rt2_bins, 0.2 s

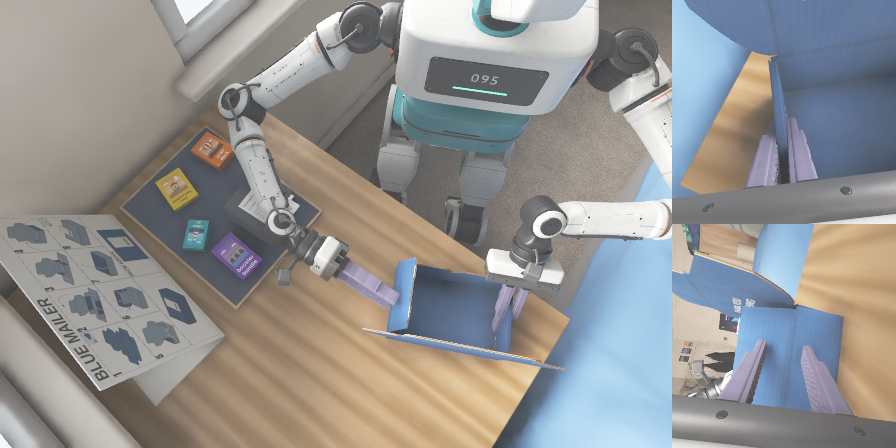R 532 -95 86, 33 92 -20, 0 -21 -98, 46. L 525 144 25, 62 2 -78, 1 -100 -1, 9. Base. Camera 712 -121 932, -35 -12 -93, -21 98 -5

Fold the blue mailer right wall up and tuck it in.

0 128 128 128 126 128 128 164 128 128 128 128 128 128 242 128 128 128
